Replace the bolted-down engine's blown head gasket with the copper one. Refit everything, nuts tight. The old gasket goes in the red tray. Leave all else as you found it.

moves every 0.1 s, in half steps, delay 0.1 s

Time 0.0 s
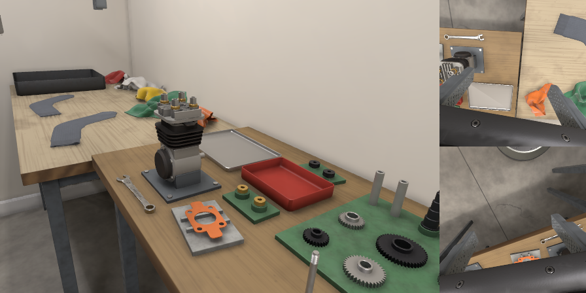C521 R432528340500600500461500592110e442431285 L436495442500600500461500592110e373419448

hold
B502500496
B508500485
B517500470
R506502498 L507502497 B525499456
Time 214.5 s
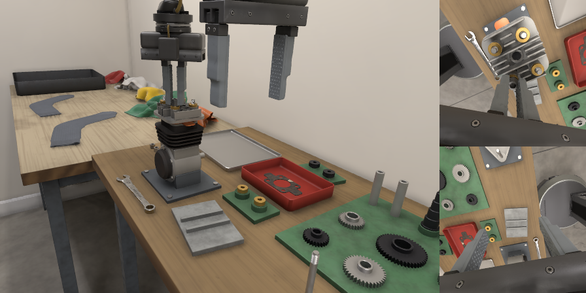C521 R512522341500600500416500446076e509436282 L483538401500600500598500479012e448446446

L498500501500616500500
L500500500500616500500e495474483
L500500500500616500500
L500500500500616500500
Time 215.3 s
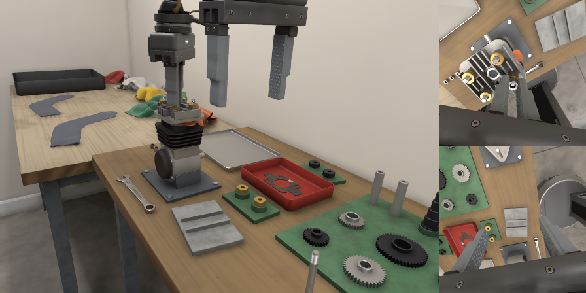C521 R512522341500600500416500446076e509436282 L483538401500600500466500406012e445436439

L499500498500616500500e497492493
L499500498500618500500
L499500498500618500500e500500500
L499500498500618500500e502504504
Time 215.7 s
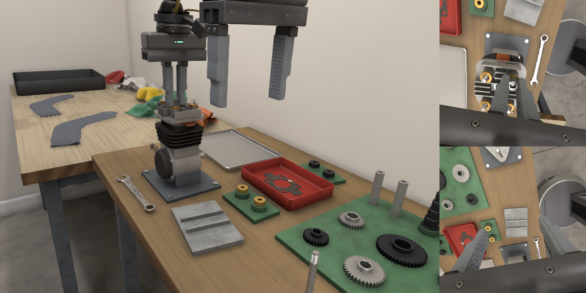C521 R512522341500600500416500446076e509436282 L483538401500600500407500464012e444432436

L499500498500618500500e500502504
L499500498500616500500e500502504
L499500498498608501500
L497500499498570501500
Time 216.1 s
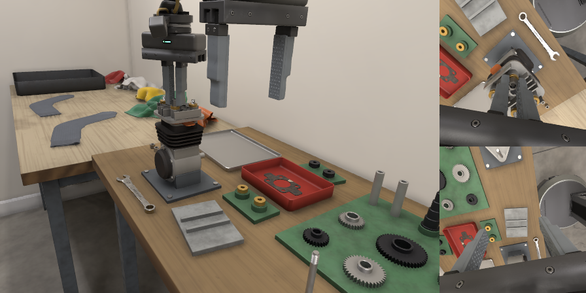C521 R512522341500600500416500446076e509436282 L483538401500600501411500546012e444433437

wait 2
L500500500500502500500
hold
L500500500500502500513
hold
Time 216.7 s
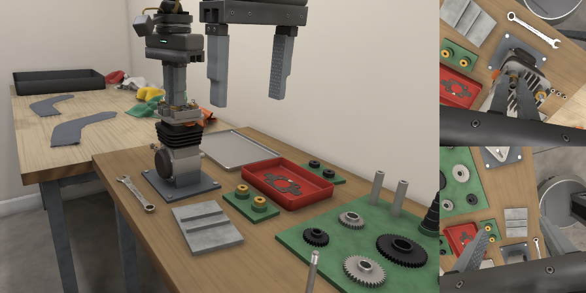C521 R512522341500600500416500446076e509436282 L483538401500600500423500564013e444432436

hold
hold
L498496501500498500500
L497478503500480500500
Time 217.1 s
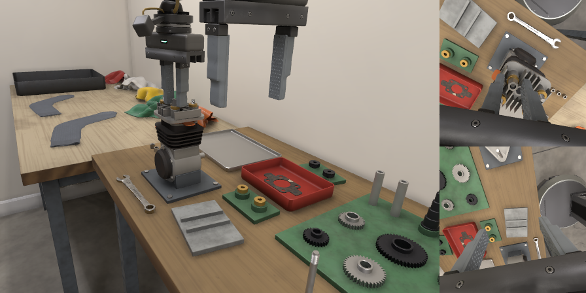C521 R512522341500600500416500446076e509436282 L483538401500600500423500564026e444432436

L497460508500458500500
L491462525500428500500
L483478542500404500500
L481490553500392500500
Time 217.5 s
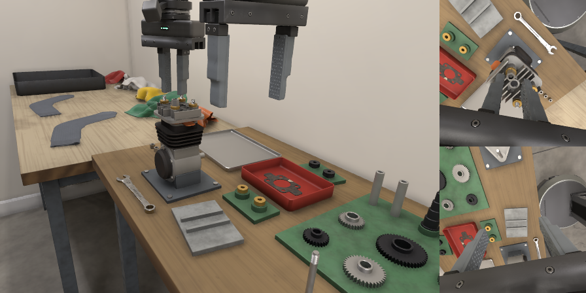C521 R512522341500600500416500446076e509436282 L482532403500600500408500539026e442430440

L481496558500390500500
L479498559500390500500
L479498554500392500500
L478500555501390502500
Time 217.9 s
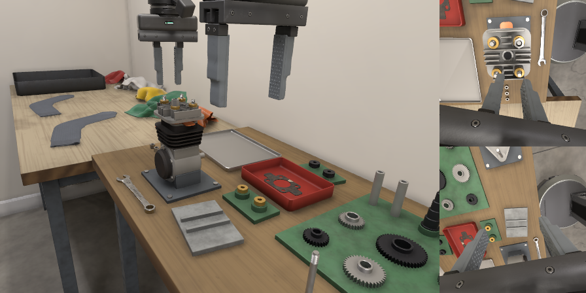C521 R512522341500600500416500446076e509436282 L478531415500600500408500461026e438432454

L479498554501390502500
L478498557500390500500e473510550
L480498556500390500500e471508549
L480502556500390500500e473514548
